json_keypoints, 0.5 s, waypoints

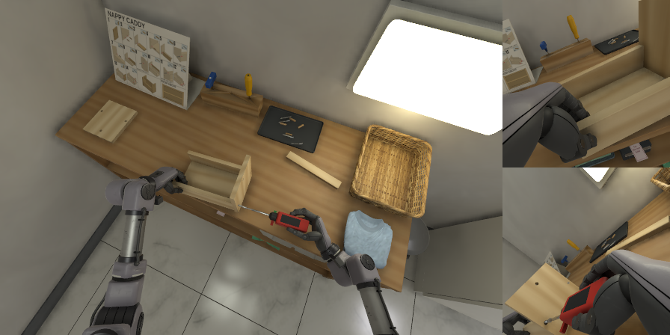R 359 -141 857, 29 96 -6, 96 -29 0, 35, tips 13 18 124, 22 67 125, 5 69 125, -13 70 122, -31 62 109. L 485 256 837, -9 -27 -96, -95 31 0, 8, tips 15 -35 123, 21 -58 125, 5 -58 126, -12 -58 121, -29 -53 109. Base. Head 0 66. Camera 220 0 1608, 41 0 -91, 0 -100 0
{"right": {"points": [324.2, -255.4, 864.3, 332.2, -132.8, 857.0, 385.1, -148.7, 857.1], "thumb": [12.6, 17.6, 124.3], "index": [22.3, 67.3, 125.4], "middle": [5.0, 68.6, 125.1], "ring": [-12.8, 69.8, 121.6], "little": [-31.2, 62.2, 109.2]}, "left": {"points": [495.9, 288.1, 952.5, 471.9, 260.5, 837.3, 498.7, 251.6, 837.3], "thumb": [14.9, -34.7, 123.4], "index": [21.4, -57.8, 125.4], "middle": [5.0, -58.3, 125.5], "ring": [-11.8, -58.4, 121.4], "little": [-29.4, -53.3, 108.8]}, "base": [0.0, 0.0, 0.000], "head": [0.000, 1.150]}

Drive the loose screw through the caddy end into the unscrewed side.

{"right": {"points": [323.6, -247.5, 868.2, 339.4, -127.1, 860.4, 378.3, -139.1, 860.3], "thumb": [23.6, 67.6, 103.3], "index": [20.3, 42.4, 116.4], "middle": [5.0, 51.3, 117.5], "ring": [-12.6, 61.6, 119.4], "little": [-31.7, 62.9, 109.2]}, "left": {"points": [494.9, 286.4, 952.2, 474.8, 257.1, 837.2, 493.8, 250.9, 837.2], "thumb": [22.5, -76.9, 97.5], "index": [19.4, -30.9, 111.8], "middle": [5.0, -44.4, 119.0], "ring": [-10.8, -49.9, 117.8], "little": [-29.6, -53.2, 108.8]}, "base": [-0.1, 0.1, 0.000]}
